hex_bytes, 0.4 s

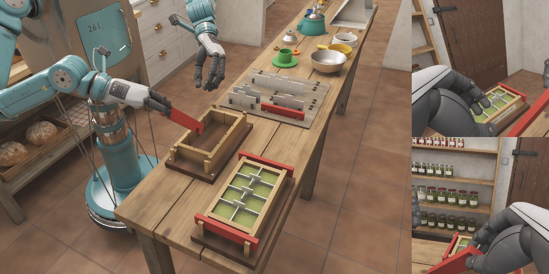R -129 428 638, 56 75 35, 72 -23 -65, 7, tips 14 35 125, 24 55 126, 6 58 125. L -32 426 740, -31 81 -50, -67 19 72, 22, tips 15 -28 124, 24 -66 125, 6 -66 126. Base. Camera 1479, -4 63 77, 100 6 0

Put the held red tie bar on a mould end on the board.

8AC8008976FB96B94EFFF80080080080080080080080080084279D8E283C9078B9C37800800800800800800800800800800800800
